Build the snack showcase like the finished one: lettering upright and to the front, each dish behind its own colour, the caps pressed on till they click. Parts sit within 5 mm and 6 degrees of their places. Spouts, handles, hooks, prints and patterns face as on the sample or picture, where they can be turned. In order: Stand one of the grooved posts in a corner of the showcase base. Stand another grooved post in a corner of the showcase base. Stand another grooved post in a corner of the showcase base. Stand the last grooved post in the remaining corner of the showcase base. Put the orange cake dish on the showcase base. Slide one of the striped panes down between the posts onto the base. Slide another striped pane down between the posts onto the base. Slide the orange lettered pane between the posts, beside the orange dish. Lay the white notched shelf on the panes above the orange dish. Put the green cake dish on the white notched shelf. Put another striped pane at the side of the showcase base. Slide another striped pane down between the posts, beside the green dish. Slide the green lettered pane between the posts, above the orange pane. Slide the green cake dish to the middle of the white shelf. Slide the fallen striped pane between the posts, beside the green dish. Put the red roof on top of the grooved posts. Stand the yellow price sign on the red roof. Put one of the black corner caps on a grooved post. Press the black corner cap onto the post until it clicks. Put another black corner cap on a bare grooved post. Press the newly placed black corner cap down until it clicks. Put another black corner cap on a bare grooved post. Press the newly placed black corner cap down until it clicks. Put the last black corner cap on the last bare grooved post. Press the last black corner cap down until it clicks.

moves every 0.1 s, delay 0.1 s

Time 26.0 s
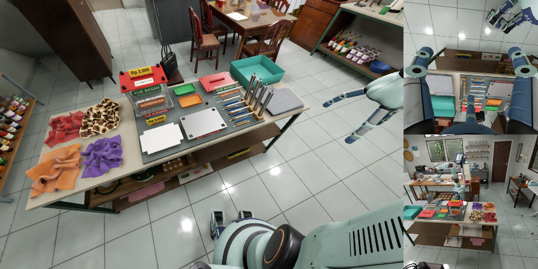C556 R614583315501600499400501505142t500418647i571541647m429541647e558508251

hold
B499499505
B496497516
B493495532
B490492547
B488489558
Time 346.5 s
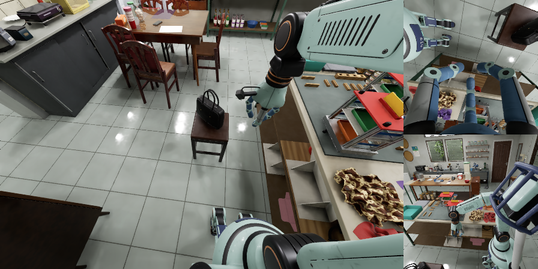C556 R546593326500600500539500592030t500477647i519511647m480511647e551506245

B514500488
B510499492
B506499495
hold
hold
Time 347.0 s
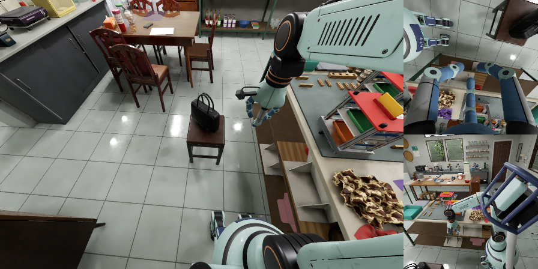C556 R546593326500600500539500592030t500477647i519511647m480511647e550506243

hold
hold
hold
hold
hold
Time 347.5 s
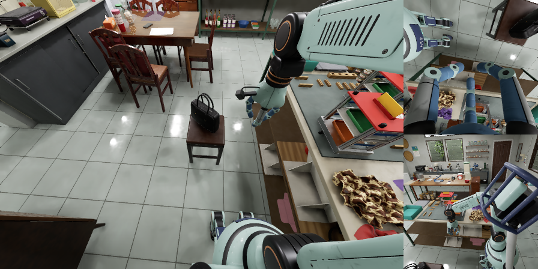C556 R546593326500600500539500592030t500477647i519511647m480511647e551506244

hold
B501500497
B503501490
B506502481
B509502472
B512502462
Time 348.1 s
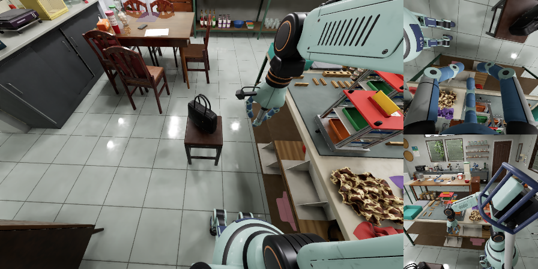C556 R546593326500600500539500592030t500477647i519511647m480511647e551506243

B514503455
B516504448
B518504440
B520504434
B522504431
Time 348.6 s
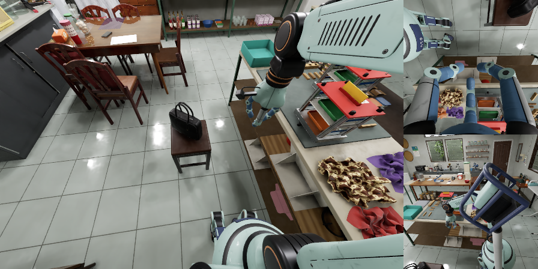C556 R547593326500600500539500592030t500477647i519511647m480511647e551506243

B523504427
B524505422
B524505420
B525505420
B526504418
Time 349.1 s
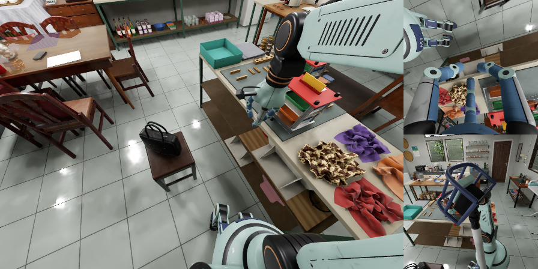C556 R547593326500600500539500592030t500477647i519511647m480511647e551506244

B525504419
B524505423
B522505427
B521504430
B520504435
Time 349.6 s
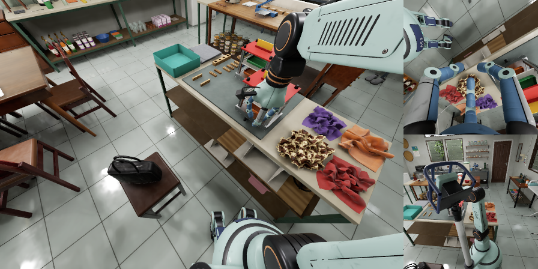C556 R547593326500600500539500592030t500477647i519511647m480511647e551506243

B519504441
B516503449
B514503455
B511503463
B508502472
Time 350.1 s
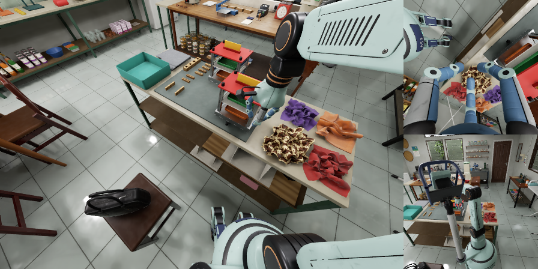C556 R546593326500600500539500592030t500477647i519511647m480511647e551506243

B505501481
B503501491
hold
hold
hold
